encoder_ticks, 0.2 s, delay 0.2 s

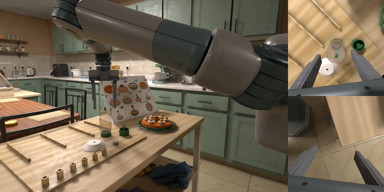R joints 106 60 -93 101 -71 89 -41, 585 -336 1008, 3 23 -97, 99 -11 0, 97. L joints 119 42 -123 86 -68 80 19, 664 340 975, 0 1 -100, -29 -96 -1, 77. Torso joints 619. Base. Camera -90 626 1154, 82 -55 -17, -56 -83 0
3257,2725,992,3196,1239,3062,1579,97,3406,2531,645,3029,1274,2956,2259,77,619,0,0,2048

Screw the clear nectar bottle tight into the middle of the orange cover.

3257,2725,992,3196,1239,3063,1579,97,3372,2531,621,3045,1253,2899,2269,77,619,0,0,2048
